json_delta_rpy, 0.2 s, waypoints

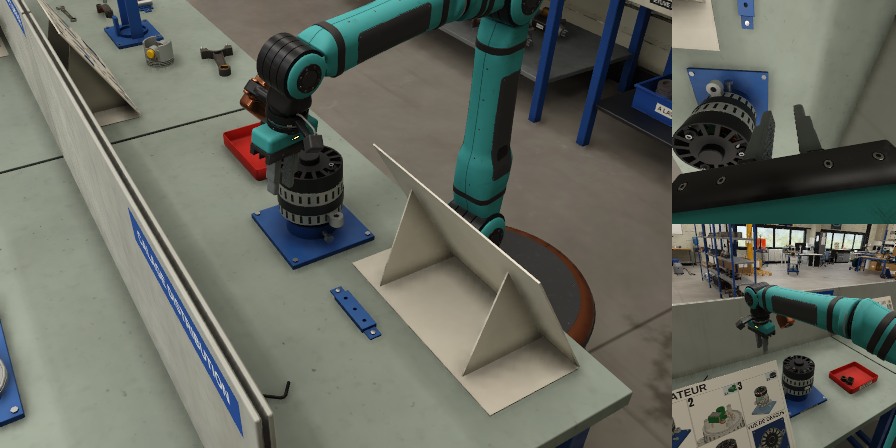R 575 213 221, 11 -7 -99, 86 51 6, 25. Base. Camera 765 1186 894, -23 -76 -61, -96 29 -1

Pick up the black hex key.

{"arm": {"position": {"x": 11.4, "y": 36.3, "z": -0.4}, "rotation": {"roll": -4.6, "pitch": 1.1, "yaw": 28.0}}, "base": {"forward": -0.1, "left": 0.3, "turn_left": 0.0}}
